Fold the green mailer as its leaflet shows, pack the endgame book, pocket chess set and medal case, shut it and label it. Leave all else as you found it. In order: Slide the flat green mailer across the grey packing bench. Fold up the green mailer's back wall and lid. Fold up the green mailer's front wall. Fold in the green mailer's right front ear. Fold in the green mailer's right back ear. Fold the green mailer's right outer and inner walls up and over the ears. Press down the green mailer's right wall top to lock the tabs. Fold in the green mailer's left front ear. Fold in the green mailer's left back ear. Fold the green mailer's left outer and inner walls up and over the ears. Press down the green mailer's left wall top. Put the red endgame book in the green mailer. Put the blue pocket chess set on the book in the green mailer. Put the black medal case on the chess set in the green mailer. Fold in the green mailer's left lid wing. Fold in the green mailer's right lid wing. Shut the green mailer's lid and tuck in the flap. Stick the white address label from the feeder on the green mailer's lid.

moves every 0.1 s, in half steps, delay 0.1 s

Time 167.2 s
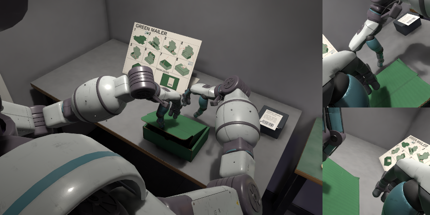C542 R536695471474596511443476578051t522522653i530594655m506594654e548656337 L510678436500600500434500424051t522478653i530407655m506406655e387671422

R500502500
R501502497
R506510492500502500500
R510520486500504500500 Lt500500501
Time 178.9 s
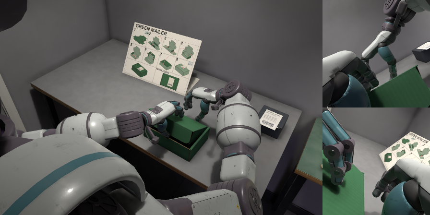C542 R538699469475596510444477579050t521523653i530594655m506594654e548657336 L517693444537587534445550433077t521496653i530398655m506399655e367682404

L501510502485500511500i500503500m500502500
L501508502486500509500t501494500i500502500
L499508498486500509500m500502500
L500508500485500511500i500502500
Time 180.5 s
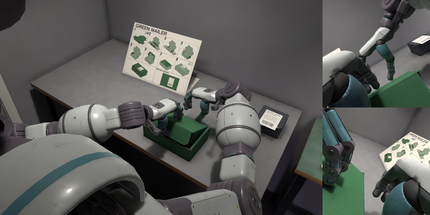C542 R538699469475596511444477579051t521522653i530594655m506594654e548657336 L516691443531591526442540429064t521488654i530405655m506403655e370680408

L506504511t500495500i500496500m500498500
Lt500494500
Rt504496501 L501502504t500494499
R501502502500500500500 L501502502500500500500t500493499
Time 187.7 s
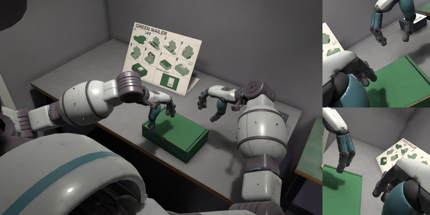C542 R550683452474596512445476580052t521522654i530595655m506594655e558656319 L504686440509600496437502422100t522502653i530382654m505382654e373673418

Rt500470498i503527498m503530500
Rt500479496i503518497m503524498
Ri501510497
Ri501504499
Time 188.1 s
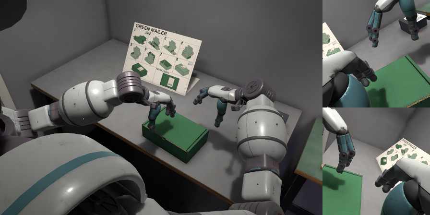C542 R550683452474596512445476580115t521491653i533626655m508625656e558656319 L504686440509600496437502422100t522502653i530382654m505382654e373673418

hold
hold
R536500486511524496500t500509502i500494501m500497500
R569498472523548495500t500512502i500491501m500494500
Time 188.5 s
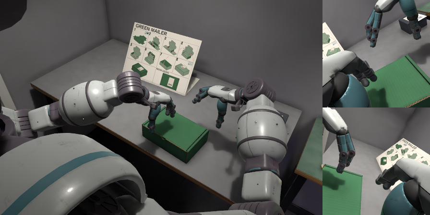C542 R550684452474596511445476580119t521486652i534630654m509630654e558656319 L504686440509600496437502422100t522502653i530382654m505382654e373673418

R584498460532558494500t500514501i500489500m500491500
R580494462534558493500t500513500i500490500m500489500
R579496466533558491500t500511500i500490500m500489500
R578498468531558492500t500510500i500489500m500489500
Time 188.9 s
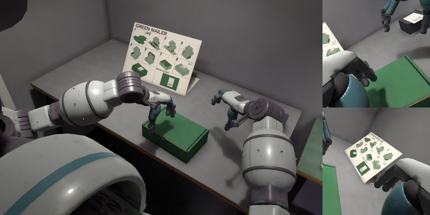C542 R566682447487592537477461589098t521501653i534617654m509621654e557665297 L504686440509600495437502422100t522502653i530382654m505382654e373673418

R577498471531558492500t500510500i500489500m500489500
R577496471533558491500t500511500i500489500m500489500
R574496470532558490500t500511500i500489500m500489500
R574500470530560490500t500510500i500489500m500489500
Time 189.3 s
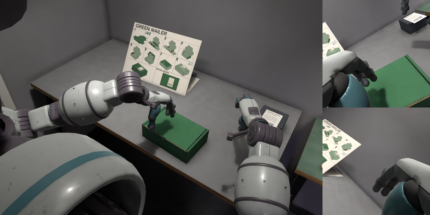C542 R584681441511582557511442581072t521514653i534604655m509607654e545677284 L504686440509600495437502422100t522502653i530382654m505382654e373673418

R574500474529560491500t500508500i500488500m500488500e346578550
R572502475527558491500t500508500i500489500m500488500e355558566
R549502482518540492500t500508500i500489500m500488500e394534557
R518506492t500509500i500489500m500489500
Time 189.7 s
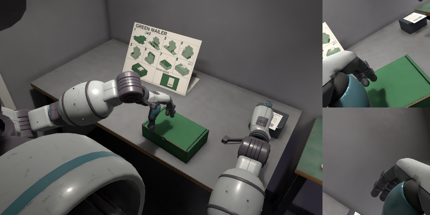C542 R601679436539568562537426557047t521525653i534590655m509593654e517692291 L504686440509600495437502422100t522502653i530382654m505382654e373673418

Rt500509500i500495500m500490500
Rt500503500i500496500m500495500
Rt500503500m500496500
Ri500498500m500499500
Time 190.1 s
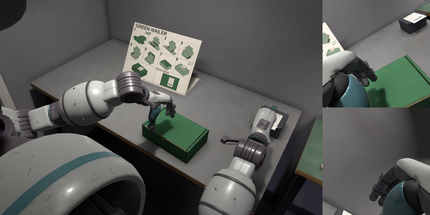C542 R604680435545565561539424552026t521534653i534581655m509581654e511694295 L504686440509600495437502422100t522502653i530382654m505382654e373673418

R504516505501502497500t501500500
R511554515505502496500t500501500
R518588524508500493500t500502500
R521598527510500493500
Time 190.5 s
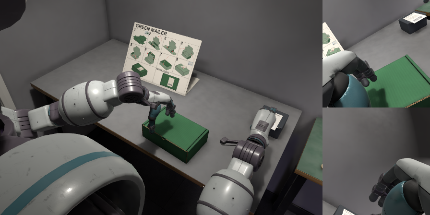C542 R605684436547563562539423550024t522535653i534579655m509580654e509694296 L504686440509600496437502422100t522502653i530382654m505382654e373673418

R522588531512500492500
R526566534510500493500
R526542536508500493500
R526520536508500493500
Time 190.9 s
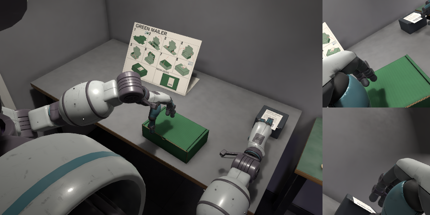C542 R610702443550556567534417544022t521537653i534579655m509580654e509693302 L504686440509600496437502422100t522502653i530382654m505382654e373673418

R526514534507500496500
R524506530
R521502527
R519500525
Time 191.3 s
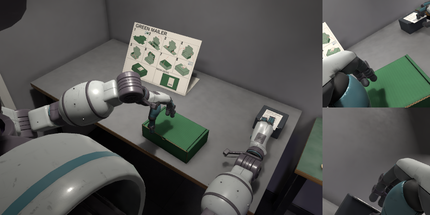C542 R615705450552550569531414540022t521537653i534579655m509580654e514689311 L504686440509600496437502422100t522502653i530382654m505382654e373673418

R515502520
hold
R503502501
hold
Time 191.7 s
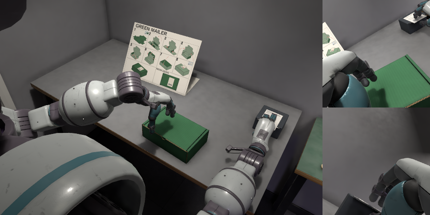C542 R618705455552551569531414540022t521537653i534579655m509580654e517687315 L504686440509600495437502422100t522502653i530382654m505382654e373673418

hold
hold
Rt500501500i500499500m500499500
Rt500505500i500495500m500495500
hold
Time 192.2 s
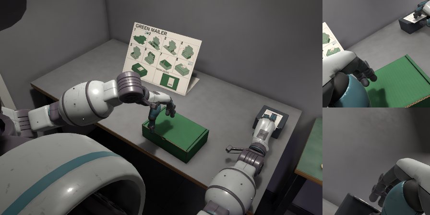C542 R619705454552551569531414540021t522537653i534578655m509579654e517687315 L504686440509600495437502422100t522502653i530382654m505382654e373673418

Rt500505500i500494500m500495500
Rt500505500i500494500m500495500
Rt500505500i500494500m500495500
Rt500505500i500494500m500495500
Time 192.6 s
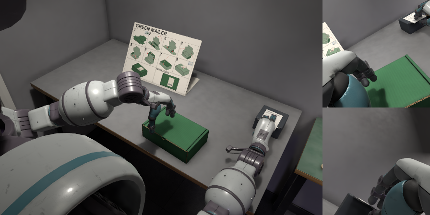C542 R619705454552551569531414540008t522543653i534571655m509573655e517687315 L504686440509600495437502422100t522502653i530382654m505382654e373673418

Rt500505500i500498500m500495500
Rt500505500m500495500
Rt500502499i499497499m500499499
R501502502t500505498i499495498m499497498
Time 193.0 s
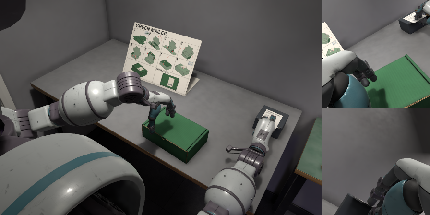C542 R618705454552550569531414540003t522546654i534569655m510570656e517687315 L504686440509600495437502422100t522502653i530382654m505382654e373673418

Rt500508497i499493498m499496497
Ri499494498
hold
Rt501506498
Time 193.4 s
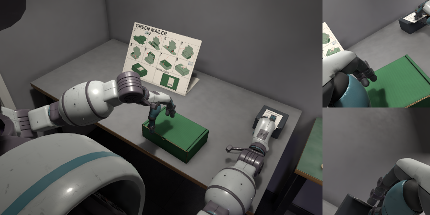C542 R618705454552550569531414540001t521548653i534568655m509569654e517687315 L504686440509600495437502422100t522502653i530382654m505382654e373673418

Re508500493
Re515498489
Re519496488
Re519496488
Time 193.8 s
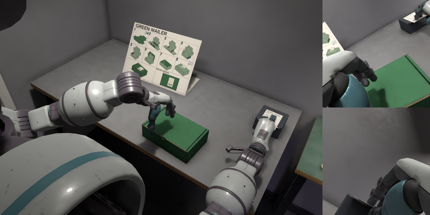C542 R618705454552550569531413540000t522548653i534568655m509569654e519687314 L504686440509600495437502422100t522502653i530382654m505382654e373673418

Re519496488
Re521496487
Re523494486
Re523494486
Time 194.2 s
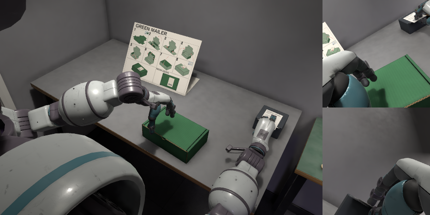C542 R618705454552550569531413540000t522548653i534568655m509569654e523686312 L504686440509600495437502422100t522502653i530382654m505382654e373673418

R502502499e525492486
Re529490484
Re531488484
Re532486483
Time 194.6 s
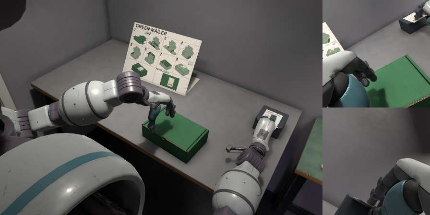C542 R618705454552550569531413540000t522548653i534568655m509569654e528684309 L504686440509600495437502422100t522502653i530382654m505382654e373673418

Re537484484
Re541482483
Re543478484
R502502499500502500500e548474485
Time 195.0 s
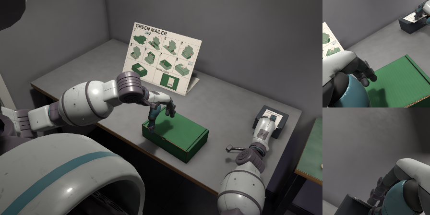C542 R618705455552550569531413540000t522548653i534568655m509569654e535681305 L504686440509600495437502422100t522502653i530382654m505382654e373673418

R502498499e544474486 Lt500498500i500503500m500503500
R502490499498500501500 L502500499t500494500i500506500m500506500
R502474499 L489498504500502500500t500491500i500509500m500509500
R499460498 L445502513503506503500t500489500i500511500m500511500e436478510
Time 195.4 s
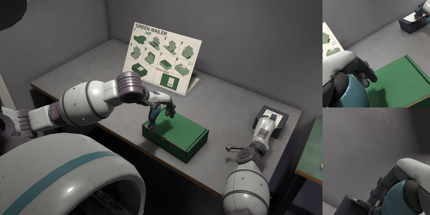C542 R618703455552550569531413539000t522549653i534567655m509568654e542677302 L504686440509600495437502422092t522499653i530386654m506386654e373673418

R496448495 L404508523504512505500t500489500i500511500m500511500
R494436494t499504499 L385508527504514505500t500489500i500511500m500511500
R494432494e479518492 L383508527502514506500t500490500i500511500m500511500
R494432494t499504499e491510492 L387510526502514506500t500490500i500511500m500512500
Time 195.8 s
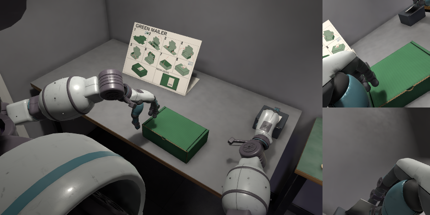C542 R618692454552551569531414540000t522549653i534565654m509567654e539679301 L484687445505600498431502428066t522486653i530399655m506400654e355666420

R486440494e501502483 L391510527504514505500t499491500i500511500m500512500
R445464493501500497500 L391508527504514505500t500491500i500511500m500511500
R404494489503502497500 L402508523502514506500t500491500i500511500m500510500
R385504489505502496500 L441506513t500490500i500505500m500505500
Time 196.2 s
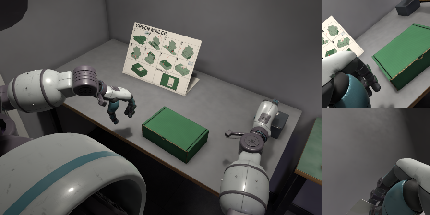C542 R610682452552550569530413540000t522549653i534565654m509567654e538681297 L461690451501600500424501435041t521475653i530413655m506414654e328651419

R384500491504502494500 Lt500495500m501500500
R388502492504502494500 Lt500492498i500506499m500503499
R390506491505502496500e429536483 Lt500499500i500502500m500501500
R388504492505500496500 Lt500499500i500501500m499500500
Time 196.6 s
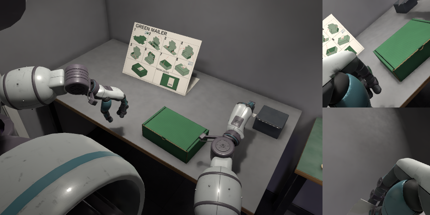C542 R586681450555546570528411536000t522549653i534565654m509567654e526688291 L456690452500600500422500437027t522466653i530419654m506418654e321645418

R386502491505500496500 Lt500492499i500504499m500502500
R388500490505502496500 L498500501t500499500i500499500m500501500
R388502490505502496500t498504498i499498499 Lt500496499i500503499
R388502490505502496500 Lt500504501i500497501
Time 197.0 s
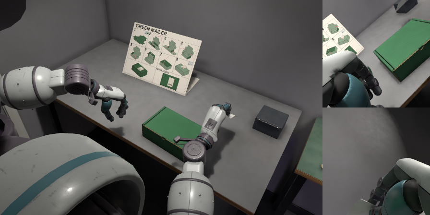C542 R562681448556542571526409533000t522549653i534565654m509567654e512695287 L456690452500600500422500437021t522462652i530421654m506420654e321645418

R388502492505500496500e470510485
R388502492505500496500e485504486
R392502491505502496500e484504490 Lm500499500
R388502490505502496500e490502495
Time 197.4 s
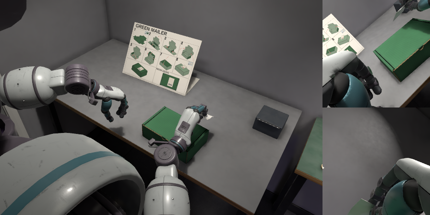C542 R538681445558538572524408529000t521549652i533565654m509567654e503697284 L456690452500600500422500437025t522465653i530419655m506419654e321645418

R396510490503500497500e486504494
R423522489503500497500e479506494
R451532493
R478522497
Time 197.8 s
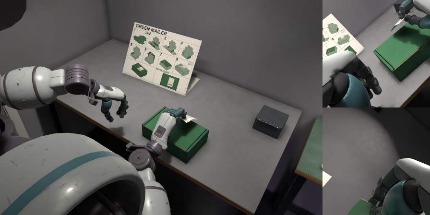C542 R519684443560535572523406527000t521549652i533565654m509567654e499698282 L456690452500600500422500437026t522465653i530419655m506419654e321645418

R496508499
hold
hold
hold
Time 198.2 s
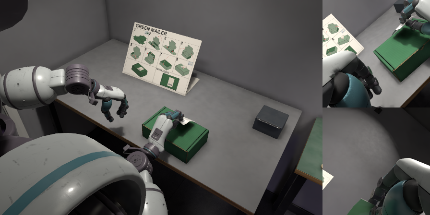C542 R518686443560535572522406526000t521549652i533565654m509567654e497699282 L456690452500600500422500437026t522465653i530419655m506419654e321645419

hold
L499498503
hold
hold
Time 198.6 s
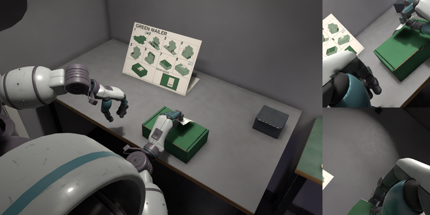C542 R518686443559535572522406526000t521549652i533565654m509567654e497699282 L456690452500600500422500437026t522465653i530419655m506419654e321645419

hold
R497516497 L544492507500524500500
R493530492 L588484513500548500500
R493538492 L612482521501558502500
R494536494 L612482521500558500500
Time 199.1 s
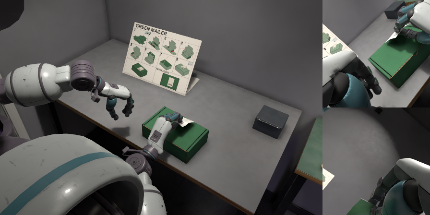C542 R516689442560535572522406526000t521549652i533565654m509567654e497699281 L464688454500600500413500451026t522465653i530419655m506419654e328647423

R493532492500500500500 L611480519500558500500
R493526490 L608480516500558500500
R493524490 L608480516500558500500
R493526492 L609482517499558498500
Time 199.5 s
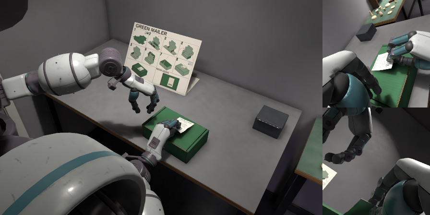C542 R515695440560534572522406526000t521549652i533565654m509567654e497699280 L488684458498600501400498491026t522465653i530419655m506419654e353649435

R497516497t498504499i500499500e506498498 L609482517497558499500
L609482517500556500500
R500502500 L609480517500556500500
L602484515500554500500
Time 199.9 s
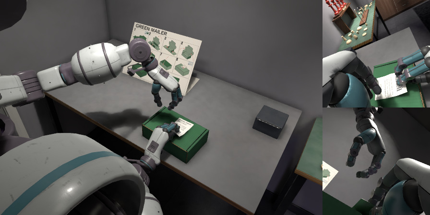C542 R514699439560535572522406526000t521549652i533566654m509567654e497699279 L511680461498600501406498534026t522465653i530419655m506419654e382646442

L564488509502534499500
L522496503
hold
hold
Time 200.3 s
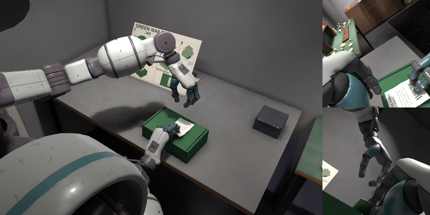C542 R514699439560535572523406527000t521550652i533566655m509568654e497699279 L525678463498600502418498557026t522465653i530419655m506419654e402642444

L500498500500500500500
hold
R500500500500502500500 L505508488
R494500496500504500500 L506524467
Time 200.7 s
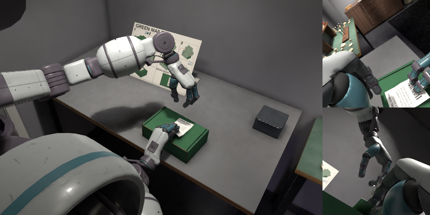C542 R514699439560535572523406527000t521550652i533566655m509568654e497699279 L525678463498600502418498557026t522465653i530419655m506419654e402642444

R489498493500504500500 L508540453
R489498491500504500500 L509546455
R494498494 L507552470
R497502497502502499500 L504558486
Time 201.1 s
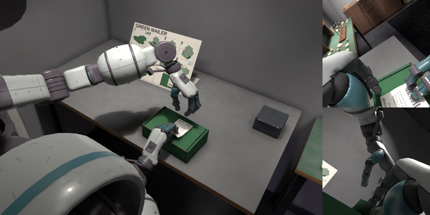C542 R512699438561535571524406526000t521549652i533566654m509568654e494699278 L526685455498600502418497557026t522465653i530419655m506419654e401647442

L501556497
L499548503
L499534503
L499528498
